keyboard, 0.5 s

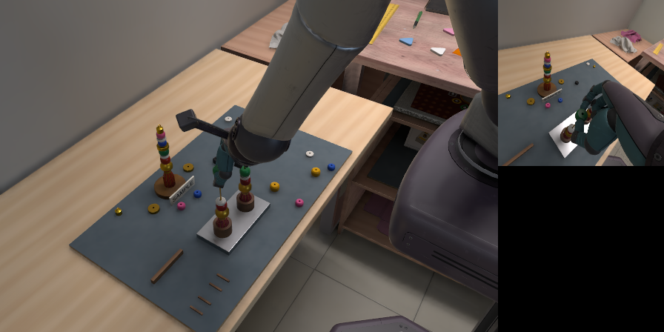R -60 566 582, -33 94 2, 7 0 100, 8, tips 17 30 106, 19 62 108, 6 45 63, -10 43 56, -22 42 51. Base. Camera 1512, 0 68 73, 100 1 0

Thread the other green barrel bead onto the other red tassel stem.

> f36 x8
